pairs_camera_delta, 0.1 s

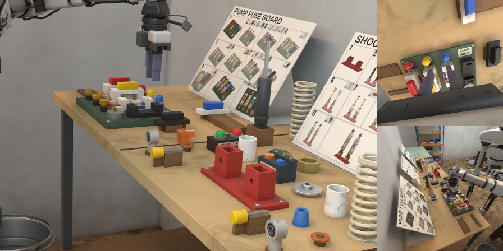R -95 -134 1664, -6 96 28, 43 27 -86, 31. Base. Camera 1208, 6 -96 -28

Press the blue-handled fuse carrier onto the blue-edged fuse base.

position x=+54 y=+11 z=-9 rotation rx=+0.2 ry=+0.1 rz=-0.2 | base forward=+0 left=+0 turn_left=+0.0
